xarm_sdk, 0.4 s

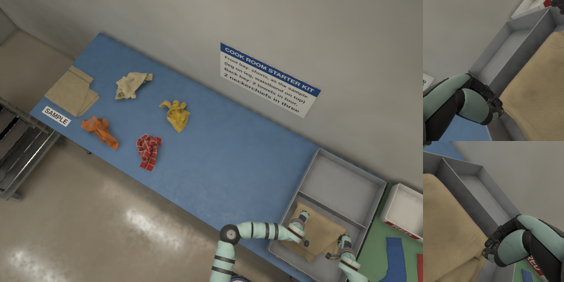R 626 -148 128, 7 0 -100, 99 7 7, 2, tips 13 32 103, 17 45 104, 4 47 105. L 630 62 129, 8 0 -100, -99 14 -8, 0, tips 13 -34 103, 17 -44 104, 3 -47 104. Base. Camera 286 338 1707, 28 19 -94, 50 -86 -2
right.set_servo_cartesian([626.4, -147.8, 128.2, 175.8, 0.5, 94.2])
right.set_gripper_position(17)
right.move_thumb(13.2, 31.9, 103.1)
right.move_index(17.4, 45.3, 104.3)
right.move_middle(3.5, 46.8, 104.5)
left.set_servo_cartesian([629.8, 61.8, 128.9, -175.5, 0.5, -97.9])
left.set_gripper_position(0)
left.move_thumb(12.9, -34.0, 102.7)
left.move_index(17.2, -43.9, 104.1)
left.move_middle(3.5, -46.5, 104.5)
base.move(0.0, 0.0, 0.0)

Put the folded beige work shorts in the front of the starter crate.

right.set_servo_cartesian([652.0, -143.9, 90.0, 172.8, 0.2, 89.9])
right.set_gripper_position(37)
right.move_thumb(12.4, 31.3, 104.8)
right.move_index(17.8, 47.5, 105.9)
right.move_middle(3.5, 48.0, 104.7)
left.set_servo_cartesian([655.0, 55.6, 90.5, -173.0, 0.3, -94.5])
left.set_gripper_position(38)
left.move_thumb(12.8, -30.3, 104.2)
left.move_index(17.4, -47.4, 105.4)
left.move_middle(3.5, -47.6, 104.9)
base.move(0.0, -0.1, 0.0)
